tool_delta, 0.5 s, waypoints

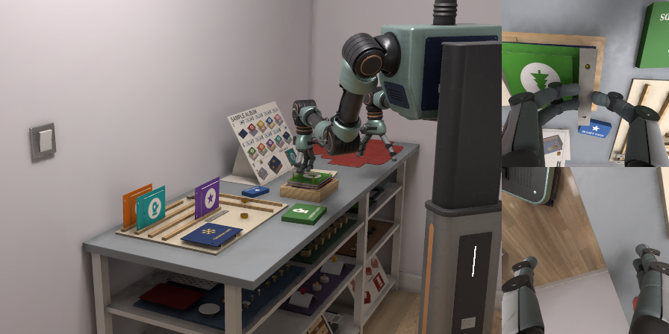R 486 623 2438, 9 100 -1, -67 6 74, 126, tips 0 -81 142, 12 80 143, -12 80 143. L 191 645 2279, 0 100 0, -47 0 -88, 14, tips 0 16 130, 12 -15 130, -12 -15 131. Base. Camera 741, 0 26 96, 100 0 0

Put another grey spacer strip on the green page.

R500500500t500500501i500500500m500500500 L500500507500500500486t500496498i500504498m500502499 B500500500
